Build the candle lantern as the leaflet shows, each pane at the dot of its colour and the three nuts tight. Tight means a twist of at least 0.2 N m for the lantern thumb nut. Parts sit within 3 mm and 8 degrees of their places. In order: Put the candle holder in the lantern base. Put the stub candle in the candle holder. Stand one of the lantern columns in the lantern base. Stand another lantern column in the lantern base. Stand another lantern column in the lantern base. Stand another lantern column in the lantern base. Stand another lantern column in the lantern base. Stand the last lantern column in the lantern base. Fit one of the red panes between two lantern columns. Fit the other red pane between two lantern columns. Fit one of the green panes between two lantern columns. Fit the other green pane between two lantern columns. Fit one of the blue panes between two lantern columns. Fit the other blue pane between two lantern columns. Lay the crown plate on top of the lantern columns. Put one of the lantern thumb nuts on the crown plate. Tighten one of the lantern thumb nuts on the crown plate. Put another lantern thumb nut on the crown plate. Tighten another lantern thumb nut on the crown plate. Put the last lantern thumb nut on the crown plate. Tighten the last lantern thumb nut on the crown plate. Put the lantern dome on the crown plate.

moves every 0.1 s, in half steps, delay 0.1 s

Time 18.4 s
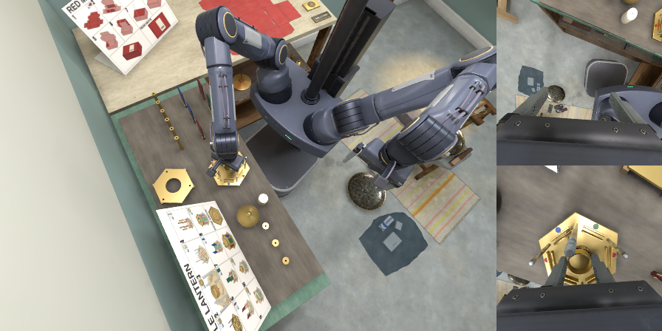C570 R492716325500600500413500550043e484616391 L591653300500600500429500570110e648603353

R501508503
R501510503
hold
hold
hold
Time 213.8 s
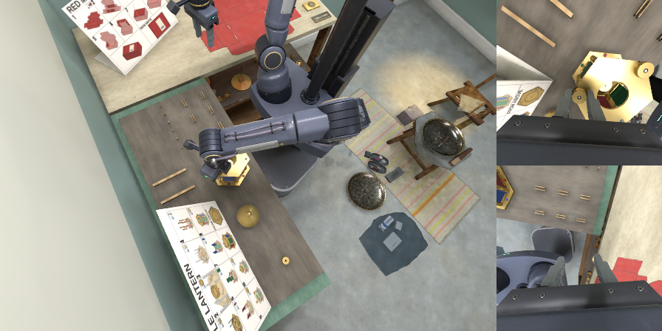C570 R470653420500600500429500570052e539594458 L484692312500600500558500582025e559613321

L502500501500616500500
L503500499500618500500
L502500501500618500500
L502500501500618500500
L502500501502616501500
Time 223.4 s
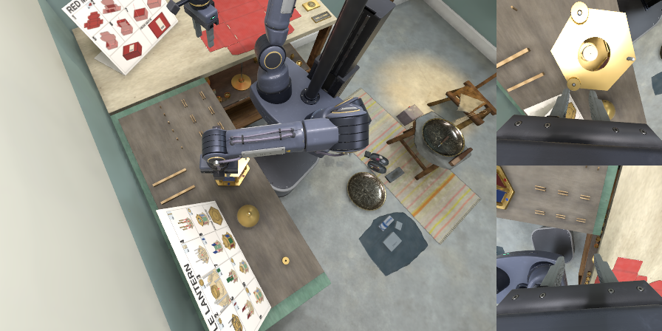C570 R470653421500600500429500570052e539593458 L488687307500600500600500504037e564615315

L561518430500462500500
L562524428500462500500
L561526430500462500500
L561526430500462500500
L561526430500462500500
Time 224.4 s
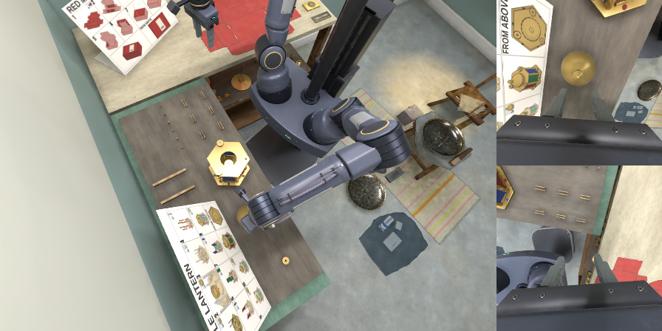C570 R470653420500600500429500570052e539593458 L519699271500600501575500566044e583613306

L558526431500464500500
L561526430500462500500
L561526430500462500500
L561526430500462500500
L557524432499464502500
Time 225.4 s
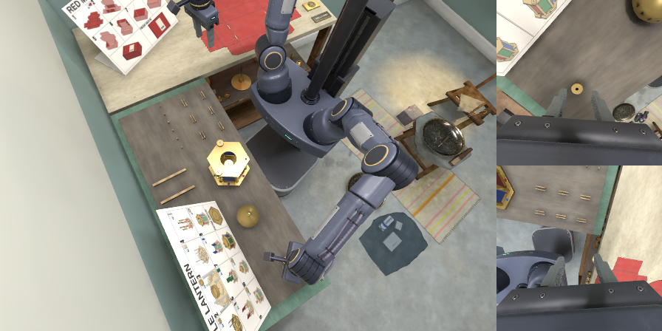C570 R470653420500600500429500570052e539593458 L546711239500600501527500596044e590622296

hold
hold
L502498501
L502502501
L500518500
L500536500
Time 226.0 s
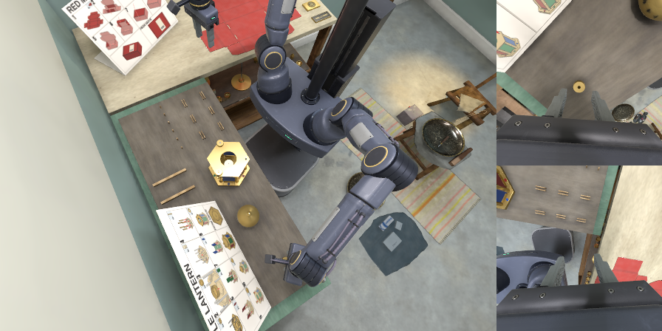C570 R470653420500600500429500570052e539593458 L546712238500600500526500597044e590622296

L500548500
L501546503500500500460
L501528503499500502460
L502510501497500501460
L502498501498500499462
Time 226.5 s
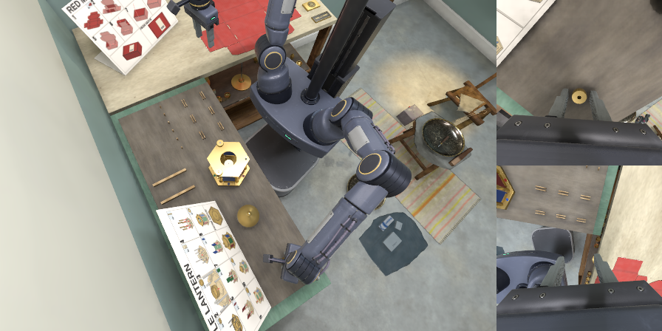C570 R470653420500600500429500570052e539593458 L546722238500600500526500597030e589626293

L499498502500500500500
hold
hold
L502498501
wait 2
L501478503
L499458509500496500500
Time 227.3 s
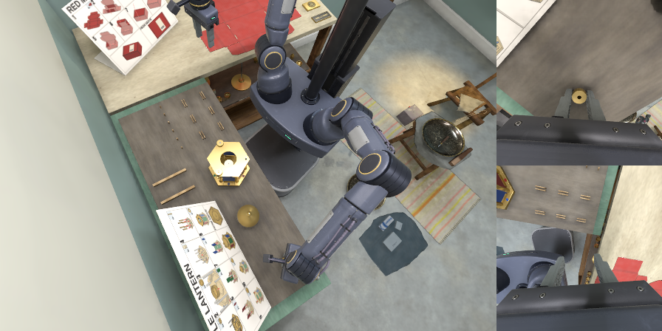C570 R470653420500600500429500570052e539593458 L546722238500600500526500597025e589626293

L488444528500486500500
L481446550500476500500
L473454566500468500500
L470464574500464500500
L468470580501460498500
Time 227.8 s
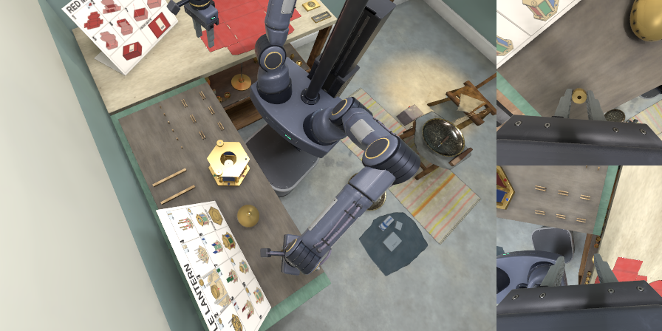C570 R470653420500600500429500570052e539593458 L542710247500600499511501599025e589617300

L468472580501460498500
L468472580500460500500
L468472580502460501500
L470472578502460501500
L468472580500460500500
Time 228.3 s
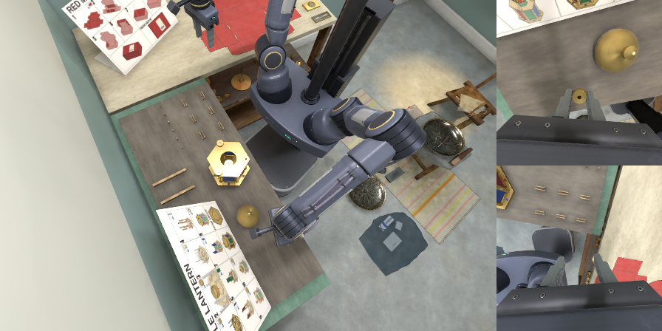C570 R470653420500600500429500570052e539593458 L534703267500600499475501597025e587608311

L468472580500460500500
L470472578500460500500
L468472577502460501500
L468472580500460500500
L468472580500460500500
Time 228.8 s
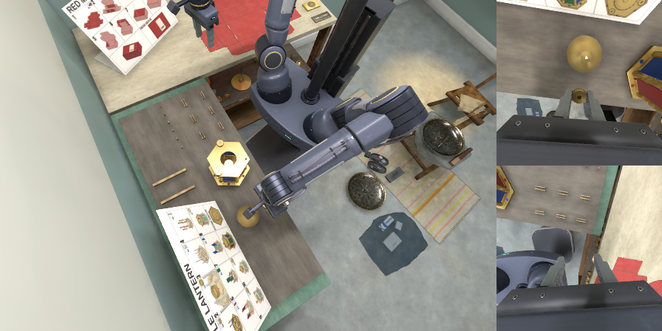C570 R470653420500600500429500570052e539593458 L525696287500600499443500582025e586602321

L470472578500460500500
L470472578502460501500
L468472580502460501500
L468472580502460501500
L470472578500460500500
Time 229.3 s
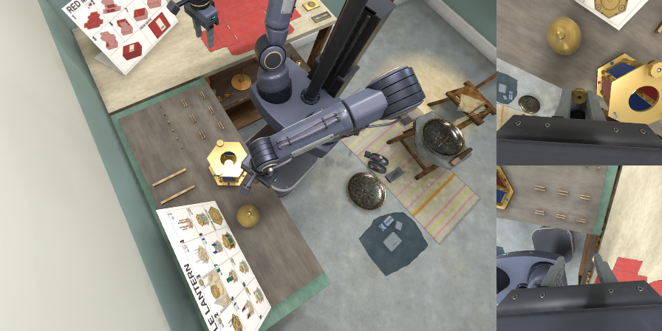C570 R470653420500600500429500570052e539593458 L516690307500600499417500556025e584598330

L471474572500462500500
L473478569500466500500
L480494552502476501500
L490510529502486501500
L498512511
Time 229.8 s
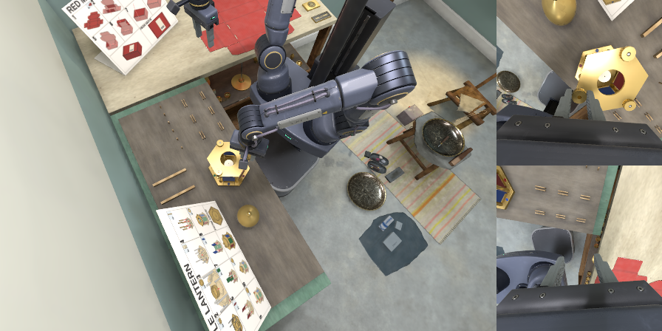C570 R470653421500600500429500570052e539593458 L509684325500600499404500529025e580596337

L502504504500498500500
hold
hold
hold
L503504499
L503508499
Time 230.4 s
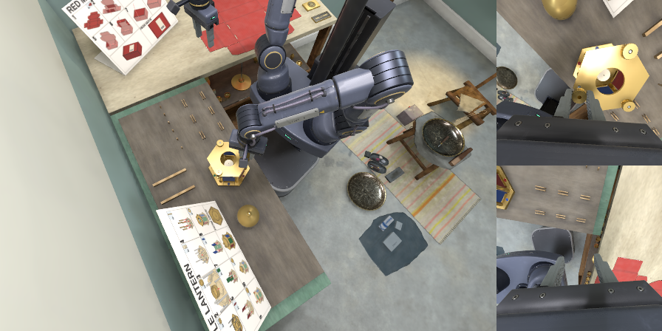C570 R470653420500600500429500570052e539593458 L508686326500600500403500526025e579596337

L503510499
L502508501
L502508501
L502508501
L503508499
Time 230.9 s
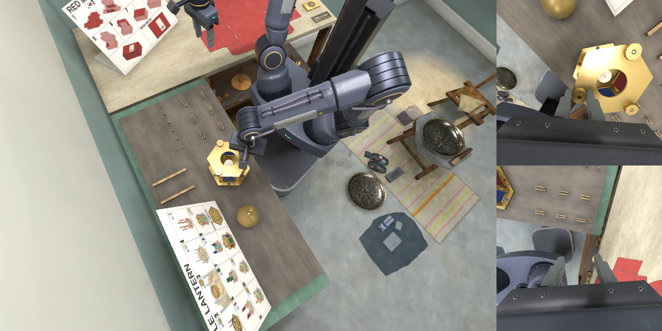C570 R470653420500600500429500570052e539593458 L508689326500600500403500526025e578597337

L503508499
L502508501
L502508501
L502506501
hold
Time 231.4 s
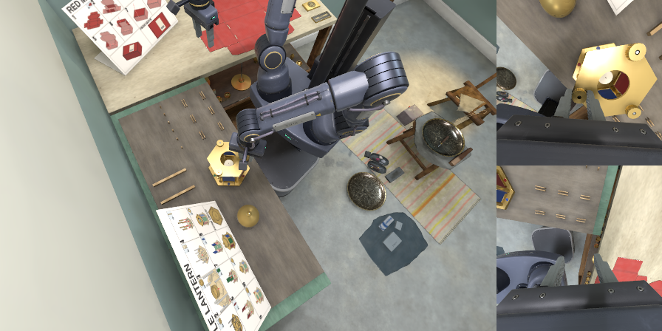C570 R470653420500600500429500570052e539593458 L508691326500600500403500526025e577597337

L502500501
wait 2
L502500501500528500500
L502500501500558500500
L502500501500588500500
L502500501500604500500
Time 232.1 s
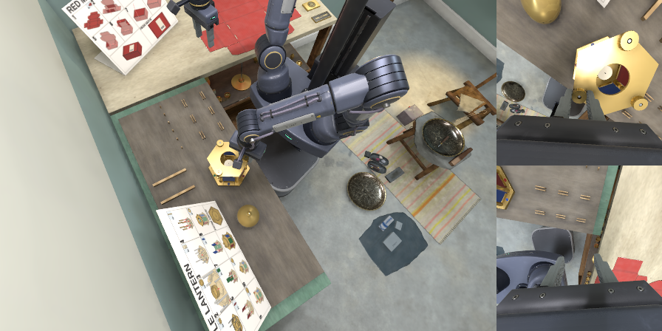C570 R470653420500600500429500570052e539593457 L508692326500600500414500550025e577597335

L502500501500616500500
L502500501500616500500
L502500501500616500500
L502500501500620500500
L502500501500616500500
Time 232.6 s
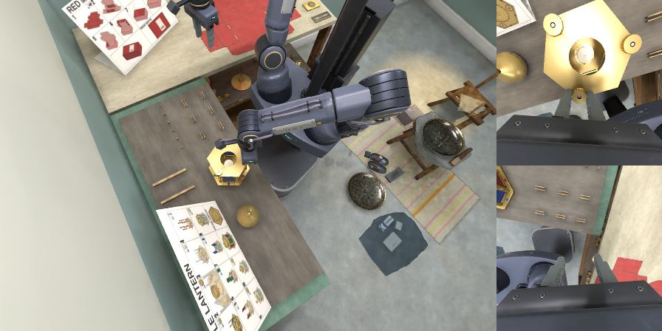C570 R470653420500600500429500570052e539593457 L508692326500600500499500600025e579599329

L502500501500616500500
L502500501500616500500
L502500501500616500500
L502500501500618500500
L502500501500616500500
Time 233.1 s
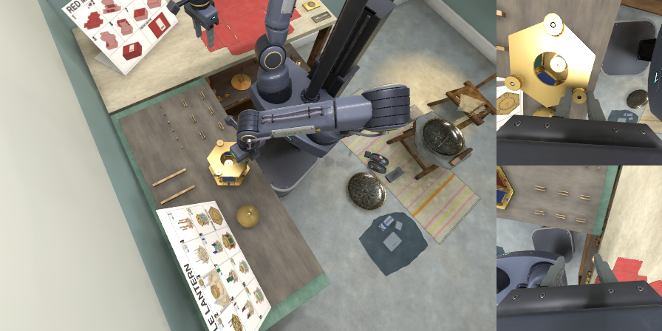C570 R470653420500600500429500570052e539593458 L508692326500600500585500552025e580602322

L502500501500618500500e503518466
L502500501500616500500
L502500501500618500500
L502500501500614500500
L503500502500598500500
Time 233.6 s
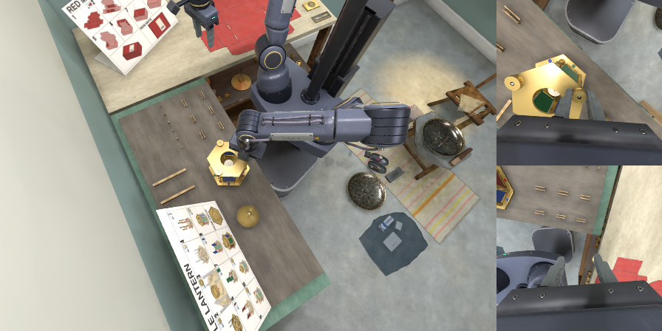C570 R470653420500600500429500570052e539593458 L508692326500600500588500453025e581607315

L503500502500578500510
L503500502500544500509
hold
L503500502500502500500
hold
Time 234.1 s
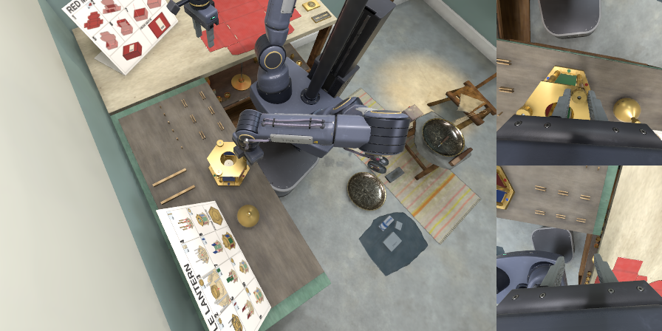C570 R470653420500600500429500570052e539593458 L508692326500600500557500418035e581609311

hold
L500498500500496500500
L500498500500474500500
L502498501500446500500
L502498501500416500500
L502498501500400500500
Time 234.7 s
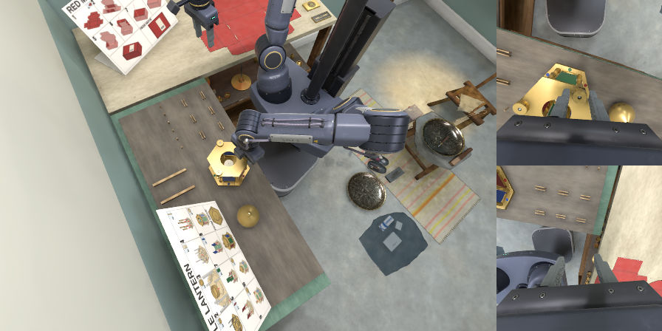C570 R470653420500600500429500570052e539593458 L508692326500600500571500430034e581608312

L502498501500392500500
L503500499500388500500
L503500499500388500500
L502498501500390500500
L502498501500390500500
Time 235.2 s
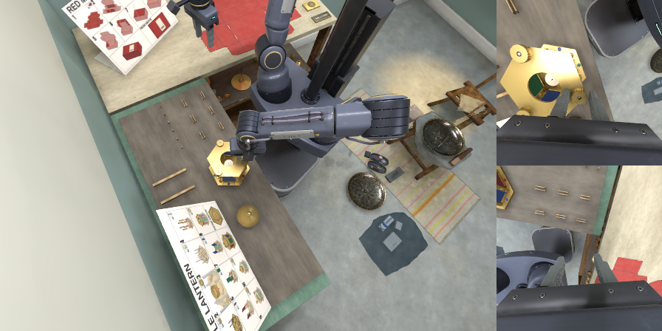C570 R470653420500600500429500570052e539593457 L508692326500600500599500517034e580604319

L502498501500390500500
L503498502500390500500
L503498502500388500500
L503498499498390499500
L503498499500390500500
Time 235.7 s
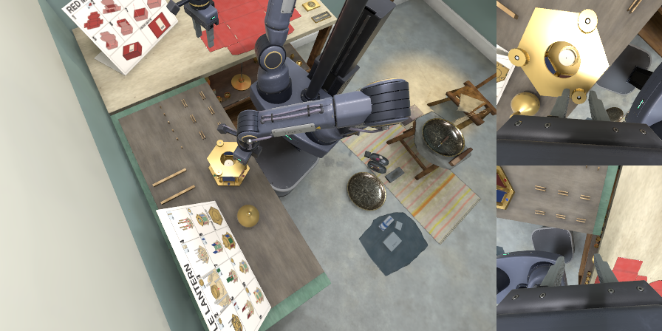C570 R470653420500600500429500570052e539593458 L508692326500600500540500592034e580601325

L502498501500390500500
L502500501500390500500
L502500501500390500500
L502500501500388500500
L502498501500390500500
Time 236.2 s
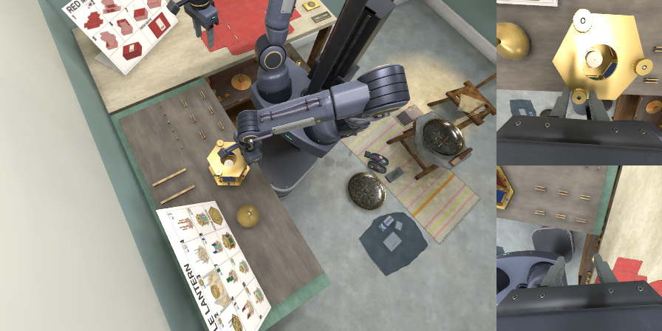C570 R470653420500600500429500570052e539593458 L508692326500600500445500583034e578598331

L502498501500390500500
L504498501500386500500
L504498501500388500500
L502498501500390500500
L502500501500388500500
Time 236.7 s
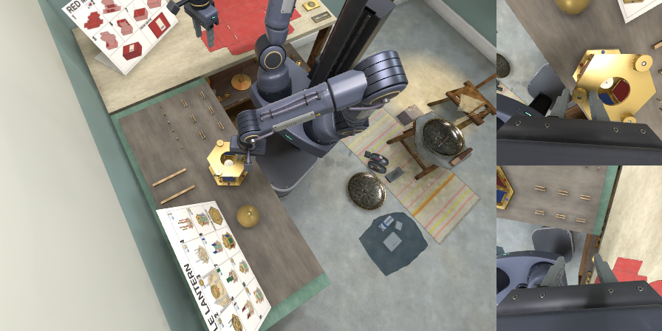C570 R470653420500600500429500570052e539593458 L508692326500600500400500500034e576597338

L502500501499388502500
L503498499499390502500
L502498501500388500500
L502498501500390500466
L502500501500406500500
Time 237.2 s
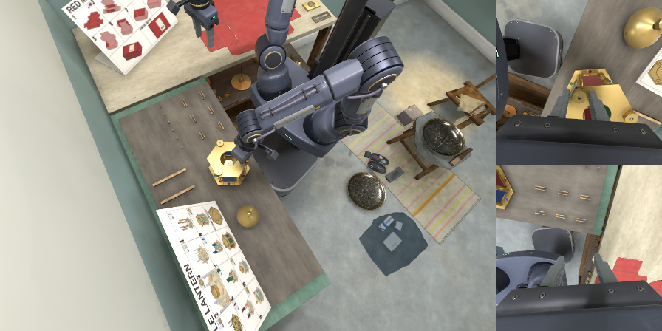C570 R470653420500600500429500570052e539593458 L508692326500600500445500416034e574595346

L503498499500428500500e494500516
L503498499500458500500
hold
hold
hold
